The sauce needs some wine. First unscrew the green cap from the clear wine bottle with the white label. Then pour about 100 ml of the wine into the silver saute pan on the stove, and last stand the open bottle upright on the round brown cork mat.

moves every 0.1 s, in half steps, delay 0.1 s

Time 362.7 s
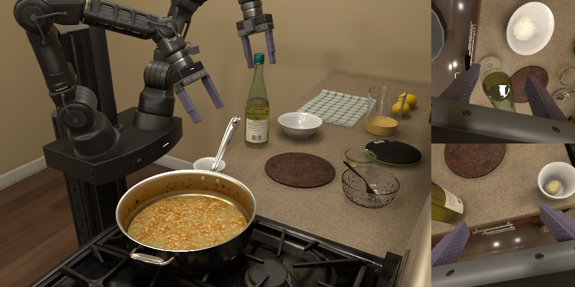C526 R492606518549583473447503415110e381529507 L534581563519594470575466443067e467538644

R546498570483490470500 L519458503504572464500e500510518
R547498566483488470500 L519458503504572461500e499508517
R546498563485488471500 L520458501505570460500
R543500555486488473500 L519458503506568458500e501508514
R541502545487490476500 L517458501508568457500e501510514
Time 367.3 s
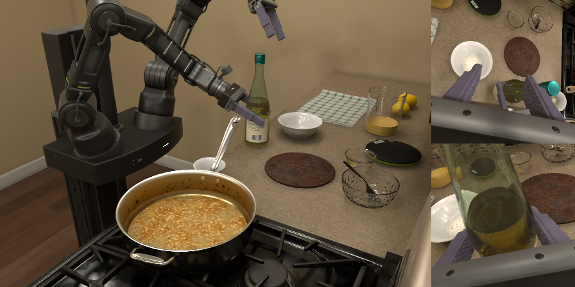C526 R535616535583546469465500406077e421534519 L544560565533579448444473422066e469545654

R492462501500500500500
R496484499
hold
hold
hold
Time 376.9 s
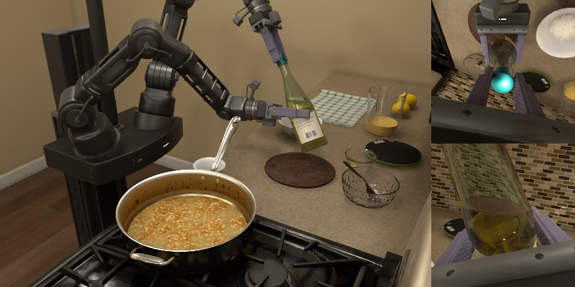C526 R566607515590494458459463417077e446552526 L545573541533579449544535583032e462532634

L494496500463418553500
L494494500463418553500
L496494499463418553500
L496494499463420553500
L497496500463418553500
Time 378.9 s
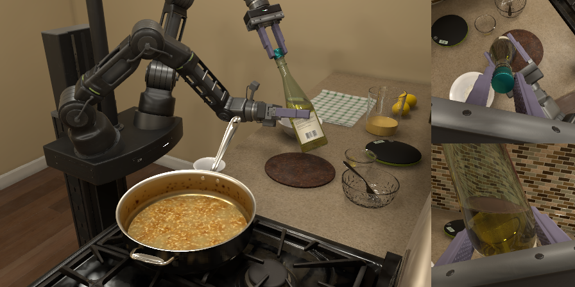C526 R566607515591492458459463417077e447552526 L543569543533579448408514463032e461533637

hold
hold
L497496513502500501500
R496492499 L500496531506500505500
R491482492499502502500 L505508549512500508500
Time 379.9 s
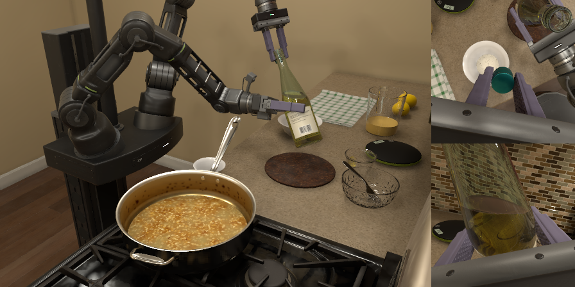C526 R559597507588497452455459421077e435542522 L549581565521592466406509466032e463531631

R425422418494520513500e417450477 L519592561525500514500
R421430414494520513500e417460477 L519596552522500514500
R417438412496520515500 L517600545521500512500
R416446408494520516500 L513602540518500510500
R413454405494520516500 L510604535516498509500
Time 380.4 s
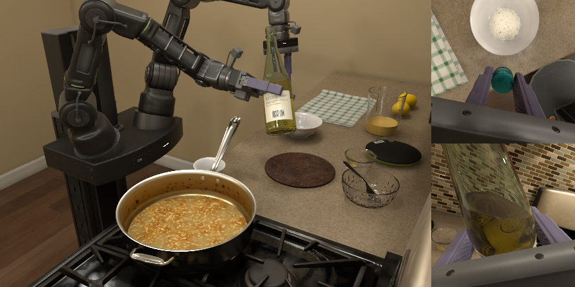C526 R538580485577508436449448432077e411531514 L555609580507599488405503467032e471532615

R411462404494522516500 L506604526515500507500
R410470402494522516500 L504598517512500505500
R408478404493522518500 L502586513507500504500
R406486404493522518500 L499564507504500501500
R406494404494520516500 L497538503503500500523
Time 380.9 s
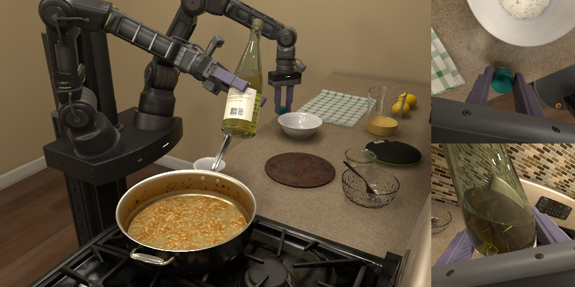C526 R516573460562515423446437444077e395529508 L557634586500600499405500467032e479536605

R406500404494520516500 L497516500
R403506404496522517500
R406512410496520517500
R405516411494520516500
R403520413494520516500
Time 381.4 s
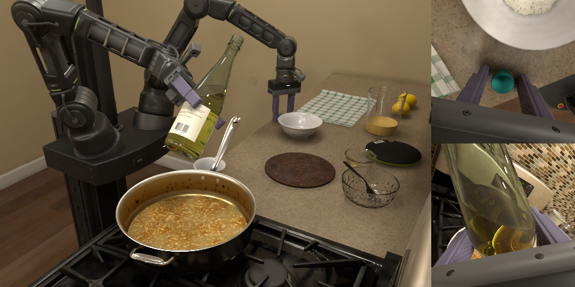C526 R487575431541520411448425459077e380531503 L556640586500600500405500467054e481537603

R404522416496520517500
R405526417496520517500
R405530420494520516500 L497496503
R403532423494520516500 L496480505
R402532424496520517500 L495460509
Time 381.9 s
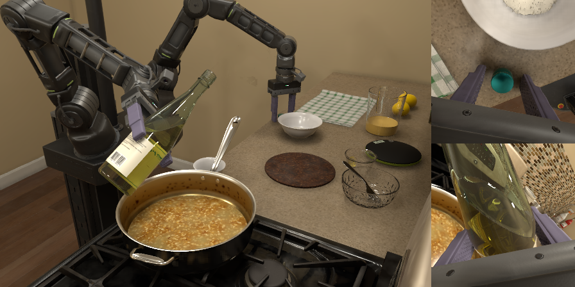C526 R460585406520520404454416472077e377532501 L556639586500600500405500467055e480536604

R402532427496518515500 L493434520
R408534432496518515500 L492412535
R420528446497516513500 L491410560
R436520458497514510500 L487422581
R457512474496510507500 L475438589
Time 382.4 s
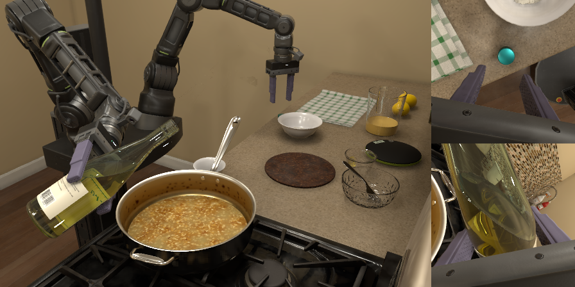C526 R436595387502519402461410482077e382532498 L554619596501600500405501467055e472532617

R473506485498506506500 L463454581
R488498495 L463468556
L470478529
L482488511
hold
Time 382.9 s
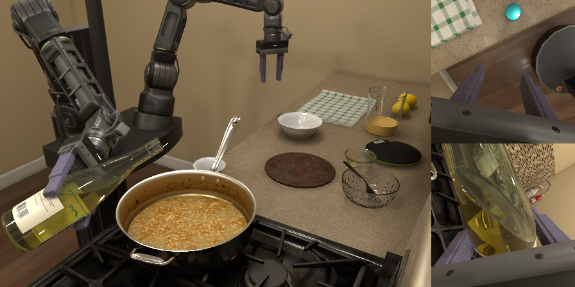C526 R430597384497518402463408485077e384533497 L547609611501600499405501467055e465532632

hold
hold
R497492503499500502500
hold
L499500504
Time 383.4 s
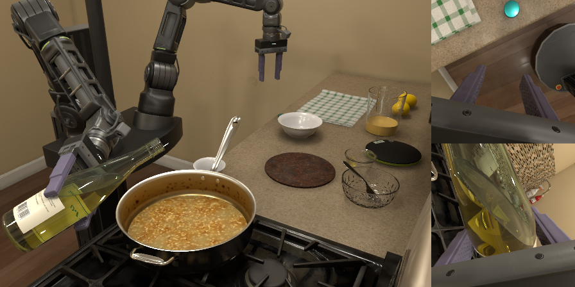C526 R431597384498517402464408485077e384532497 L546609611500600500405500467055e464532632

hold
L499500504
hold
hold
R495488503496500515500
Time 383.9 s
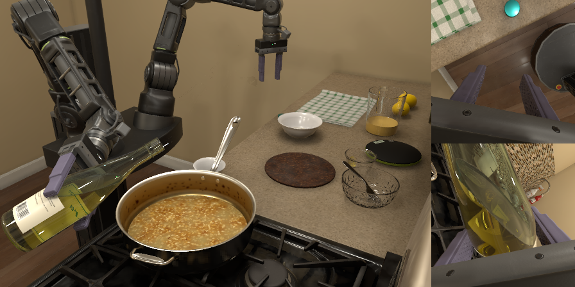C526 R431597384498517402464408485077e384532497 L546609611500600500405500467055e464532632

R490484502492500525500
R492484501489500525500
R492486501488500524500
R494488500490500521500e523500498
R494488500494500516500
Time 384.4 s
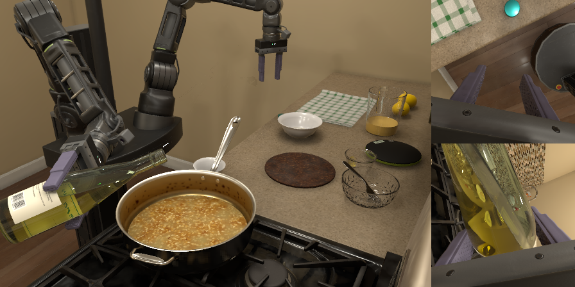C526 R429595383495508400484402493077e388533496 L546609611500600500405500467055e464532632

R497486503495500512500
R495488503495500509500
R499488502496500507500
R499488502
R500488503499500502500
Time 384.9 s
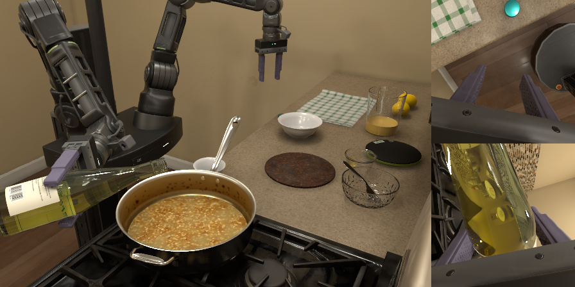C526 R428593383494504400493400496077e389533496 L546609611500600500405500467055e464532632

R497490503499500502500
hold
R497492503499500502500
hold
R500490503499500502500
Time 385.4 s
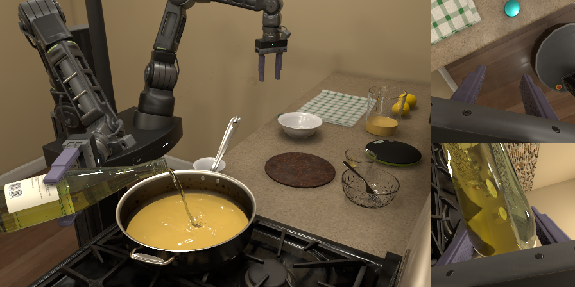C526 R428592383494503400494400497077e389533496 L546609611500600500405500467055e464532632

hold
R499492502499500502500
R497492503
R497490503500500503500
hold
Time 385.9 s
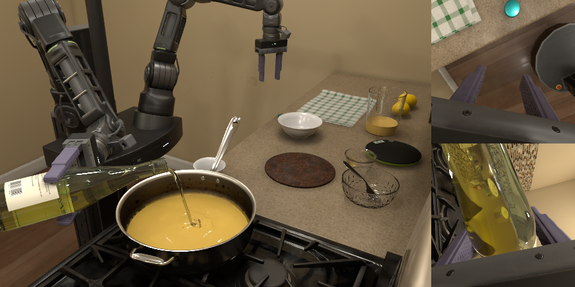C526 R428591383494502400495400498077e389533496 L546609611500600500405500467055e464532632

R500492503499500502500
R500492503
hold
R499502502501500496500
R497512503503500490500
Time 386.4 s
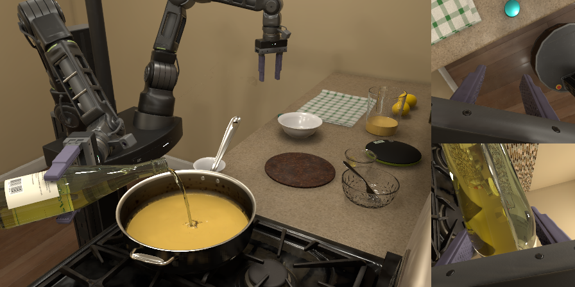C526 R428591383494502400496400498077e389533496 L546609611500600500405500467055e464532632

R500514503506500484500
R502510504510500479500
R505506507512500473500
R509504508512500471500
R513504509512500471500
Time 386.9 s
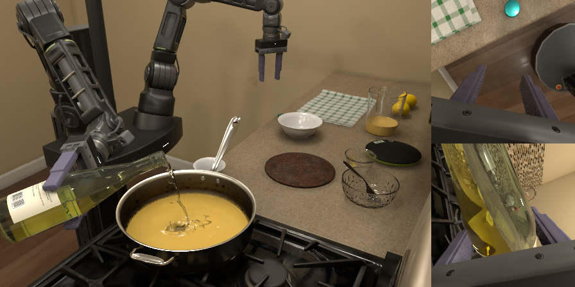C526 R429595383495511401478403490077e387532497 L546609611500600500405500467055e464532632

R517504511513500472500
R521504512513500472500
R521502512510500472500
R519502511508500478500
R517500511507500482500
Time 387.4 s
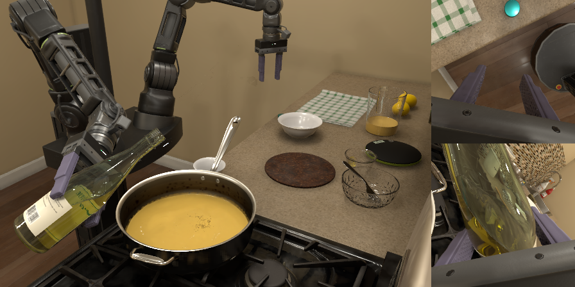C526 R434598386500525403451416478077e383532498 L546609611500600500405500467055e465532632

R512496510505498488500
R505496507502500494500
R502496504
hold
hold
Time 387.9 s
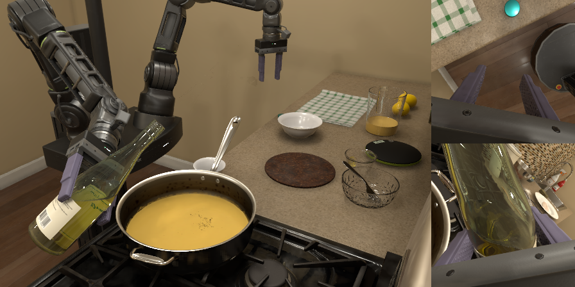C526 R437599387503529404442422475077e382532498 L546609611500600500405500467055e465532632

hold
hold
hold
R498494506
hold
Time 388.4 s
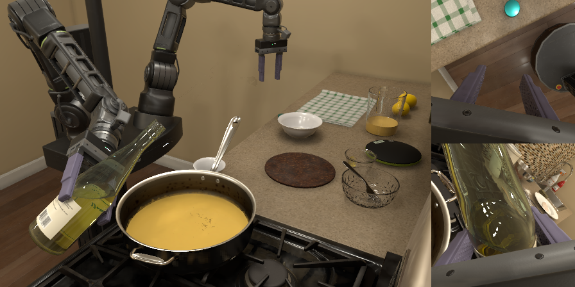C526 R437599387503529404442422475077e382532498 L546609611500600500405500467055e464532632

hold
hold
hold
hold
hold
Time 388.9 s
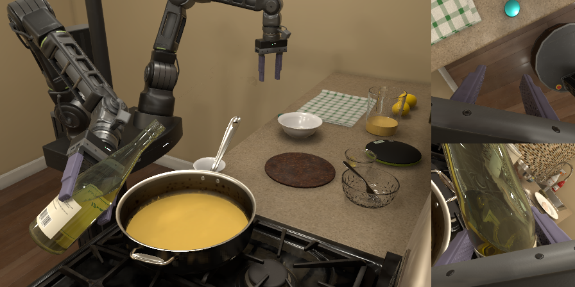C526 R437599387503529404442422475077e382532498 L546609611500600500405500467055e465532632

hold
hold
hold
hold
hold
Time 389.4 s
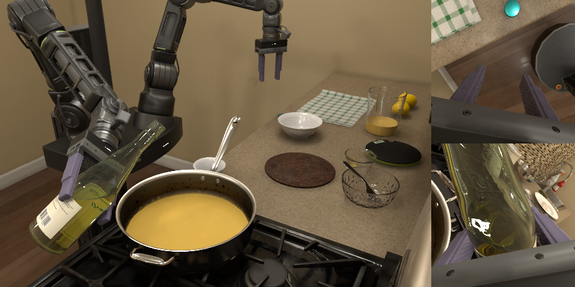C526 R437599387503529404442422475077e382532498 L546609611500600500405500467055e464532632

hold
hold
hold
hold
hold
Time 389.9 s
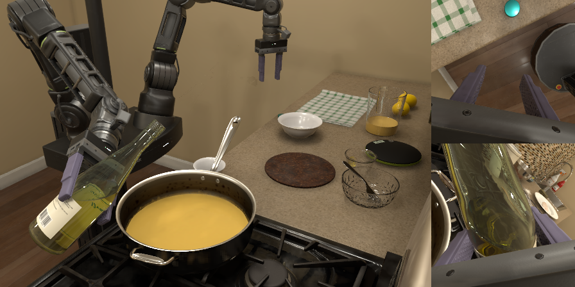C526 R437599387503529404442422475077e382532498 L546609611500600500405500467055e464532632

hold
hold
hold
hold
hold
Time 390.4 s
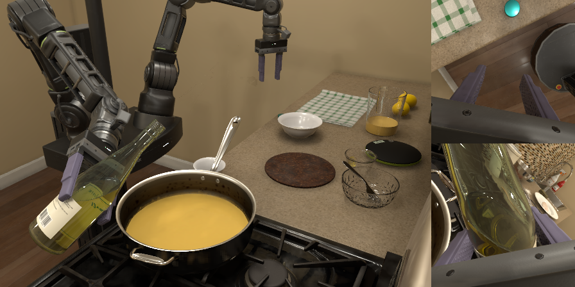C526 R437599387503529404442422475077e382532498 L546609611500600500405500467055e464532632

hold
hold
hold
hold
R502492504
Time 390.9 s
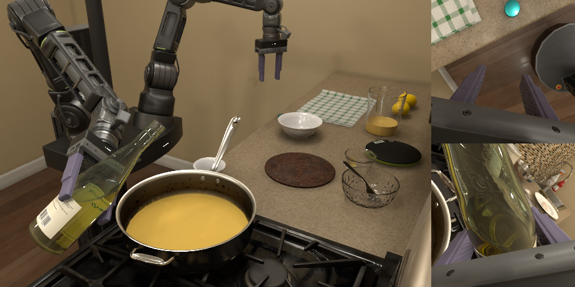C526 R437599387503529404442422475077e382532498 L546609611500600500405500467055e464532632

R509482505501498498500
R520470507
R538452514501498496500
R557440519504496493500
R576432531506494490500
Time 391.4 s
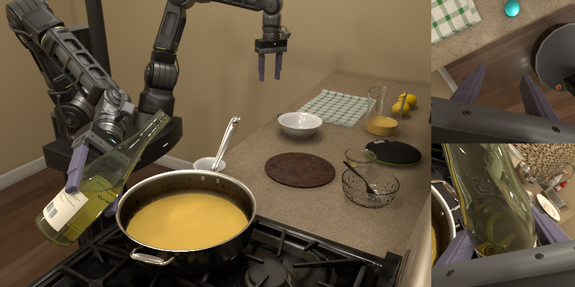C526 R442594388505530405441424473077e381532499 L546609611500600500405500467055e464532632

R590428542506494490500
R599434553506494487500
R600444561506494487500
R602456568506492487500
R600466574506492487500
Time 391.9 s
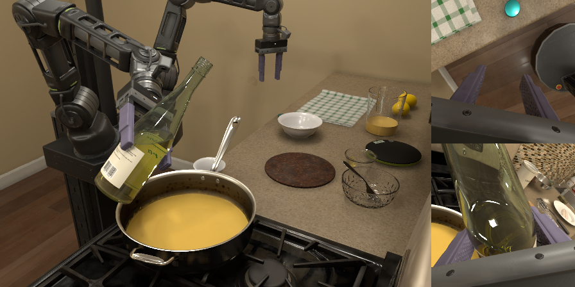C526 R470577402514538408433435463077e388531501 L546609611500600500405500467055e464532632

R597476580508494488500
R598484583508494488500
R596490584506492487500
R592496586507492485500
R591504590509492487500e556504527
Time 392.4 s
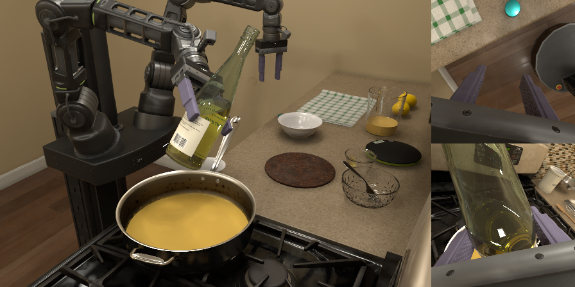C526 R498573425525542413428448454077e402530505 L546609612500600500405500467055e464532632

R588510591508494488500
R587514592508494488500
R586520591509494487500
R583524591509492487500
R580528591509492487500
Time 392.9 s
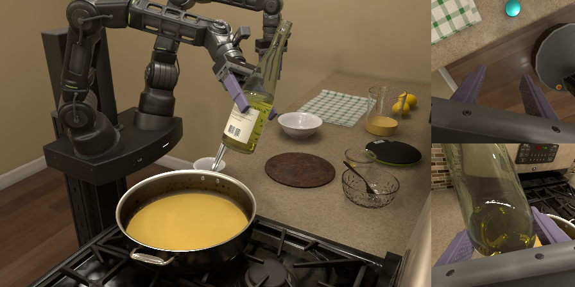C526 R522578447534546418425461447077e415533511 L547609612500600500405500467055e464532633

R578534590507492485500
R577540592509492484500
R573546588510492485500
R571550586510492485500
R563558580511492483500
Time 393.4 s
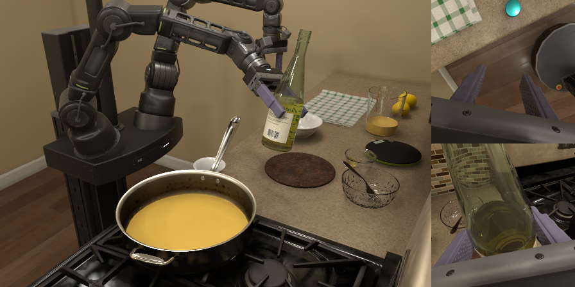C526 R547592475548547426424479438077e433541522 L547609612500600500405500467055e464532633

R554564572513492482500
R540560552511492483500
R524550533509492487500
R508536515506494490500
R500520506505498494500
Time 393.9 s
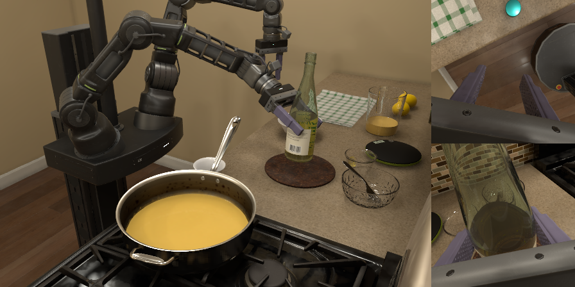C526 R560609491560546435427497431077e441546527 L547609612500600500405500467055e464532633

R496506499
R494496498501500498500
hold
hold
hold
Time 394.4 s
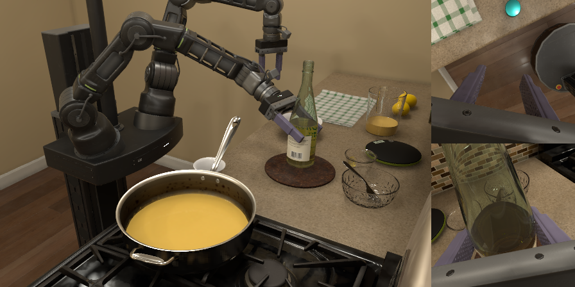C526 R560612491562546436428500431077e441546527 L547609612500600500405500467055e464532633

hold
R496492499
R497490497
hold
hold
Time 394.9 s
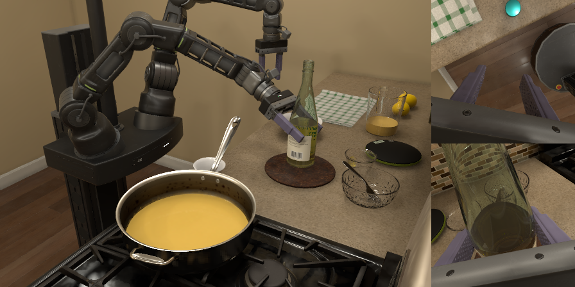C526 R560612491561546436428500431077e441546527 L547609612500600500405500467055e464532633

R494494500
hold
R494496500
R496500502
R497504500498500499500
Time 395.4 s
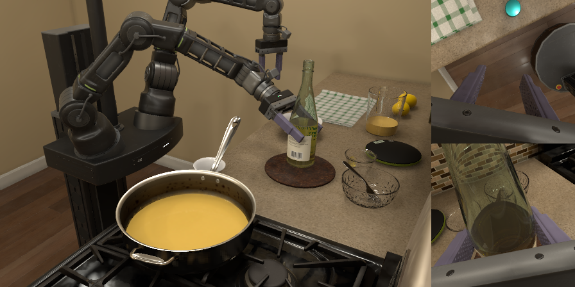C526 R560612491561546436428500431077e441546527 L547609612500600500405500467055e464532633

R497504500
R494504500
R494504500
R496504499
R497504500
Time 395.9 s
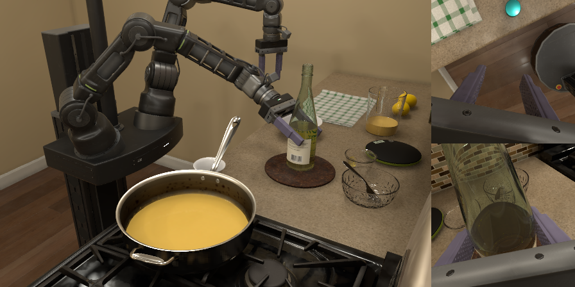C526 R560615491562545435428500431077e442547527 L547609612500600500405500467055e464532633

R494504500
R497494500
R497494500
hold
R494494500
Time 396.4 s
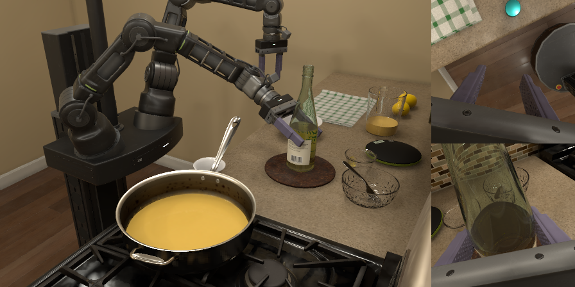C526 R561615491561545436428500431077e442547527 L547609612500600500405500467055e464532632

hold
hold
R497498500500500500533
hold
hold
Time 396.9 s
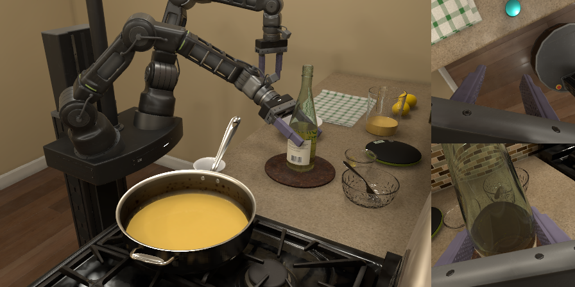C526 R560615491562545435428500431077e442547528 L547609612500600500405500467055e464532633

R496498499
hold
hold
hold
hold
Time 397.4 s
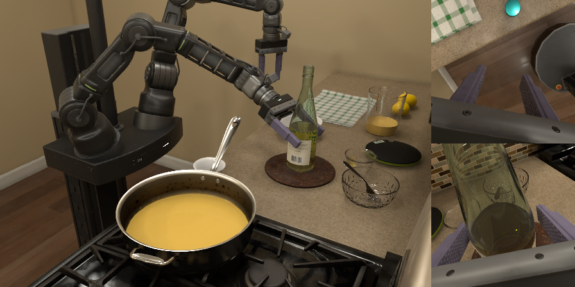C526 R560615491562545435428500431106e442547527 L546609612500600500405500467055e464532632

R497498500
R488490508
R479480519
R465466536
R451454548
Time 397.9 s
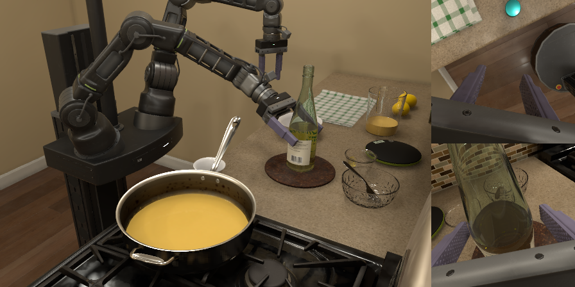C526 R557612494562545435428500431110e438544528 L547609612500600500405500467055e464532632

R443448554
R441446557
R443446554
R447450550
R459462539
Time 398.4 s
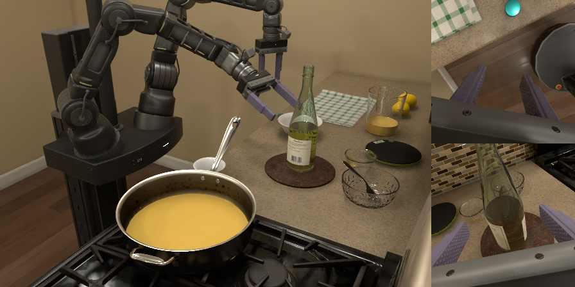C526 R543598509562545436428500431110e424535530 L546609612500600500405500467055e465532632

R472476524
R485488511
hold
R497498500
hold
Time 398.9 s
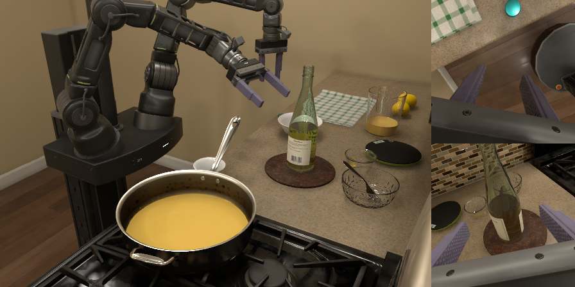C526 R538594514562545435428500431110e421533530 L547609612500600500405500467055e465532632

hold
hold
hold
R497500500
hold
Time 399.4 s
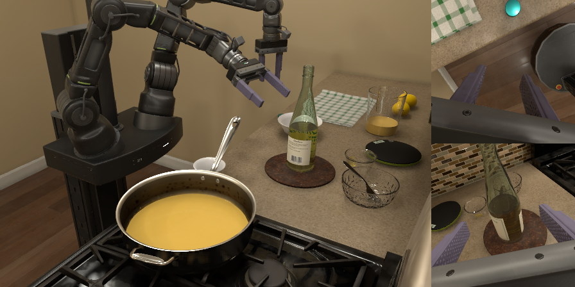C526 R538594514562545435428500431110e421533530 L546609612500600500405500467055e465532632

hold
hold
hold
hold
hold
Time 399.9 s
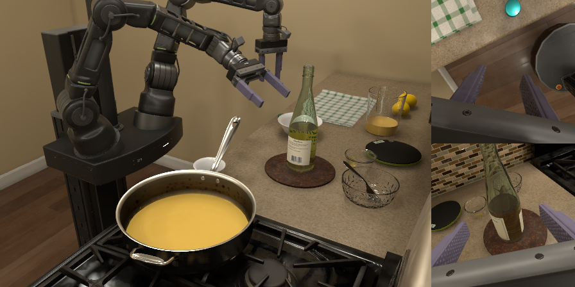C526 R538594514562545435428500431110e421533531 L546609612500600500405500467055e465532632

hold
hold
hold
hold
hold
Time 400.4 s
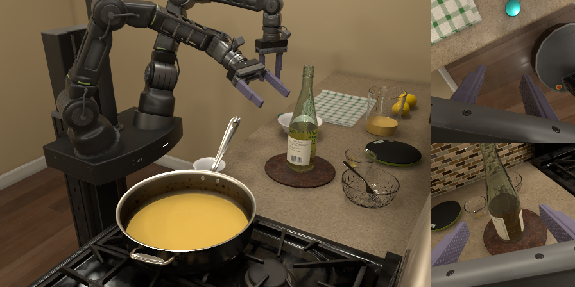C526 R538594514562545435428500431110e421533531 L546609612500600500405500467055e465532632

hold
hold
hold
hold
hold
